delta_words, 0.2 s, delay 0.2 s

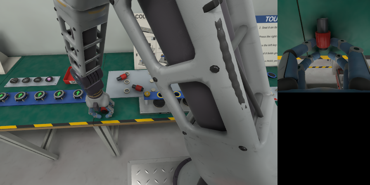R -170 528 305, -1 100 0, 100 1 7, 29, tips 19 -23 146, 18 22 146, -18 17 145, -18 -17 145. Base. Head -4 51. Camera 546, 0 78 63, 100 0 0

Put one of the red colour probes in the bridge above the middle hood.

R up 3 away 1 close 15t500505499i500493498m500497500r500502500 B500500500
